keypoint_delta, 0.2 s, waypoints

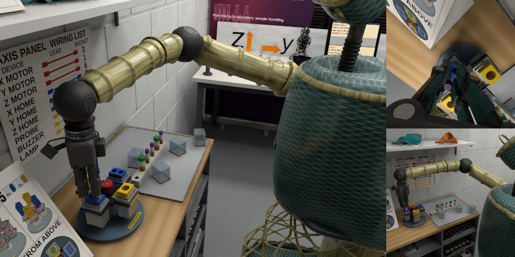R -240 489 583, 0 100 -1, -22 1 98, 14. Camera 653, 2 48 88, 100 -3 0

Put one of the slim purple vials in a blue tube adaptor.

R500506500500500505502500496
